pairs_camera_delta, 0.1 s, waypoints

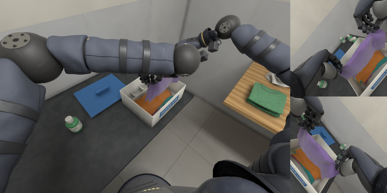R 157 -165 575, -12 54 83, -89 -42 14, 0, tips 16 42 122, 21 56 124, 4 56 125, -13 53 122, -27 55 109. L 30 -63 490, -13 54 83, 46 77 -43, 0, tips 16 -41 123, 21 -55 125, 4 -55 124, -12 -51 122, -27 -53 109. Base. Head -15 50. Camera 605, 0 -64 -77

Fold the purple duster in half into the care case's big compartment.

R: position x=+12 y=+11 z=+2 rotation rx=-0.2 ry=+0.2 rz=-0.2 thumb thumb_x=+0 thumb_y=+5 thumb_z=-2 index index_x=-1 index_y=-2 index_z=-1 middle middle_x=+0 middle_y=-2 middle_z=-1 ring ring_x=+0 ring_y=+0 ring_z=+0 little little_x=+0 little_y=+0 little_z=+0 | L: position x=+12 y=+11 z=+1 rotation rx=-0.8 ry=+0.4 rz=+0.5 grip=+1 thumb thumb_x=+1 thumb_y=-8 thumb_z=-3 index index_x=+0 index_y=+7 index_z=-2 middle middle_x=+0 middle_y=+1 middle_z=+0 ring ring_x=+0 ring_y=-1 ring_z=+0 little little_x=+0 little_y=-2 little_z=+0 | base forward=+0 left=+0 turn_left=-0.1 | head pan=-0.2 tilt=+0.0
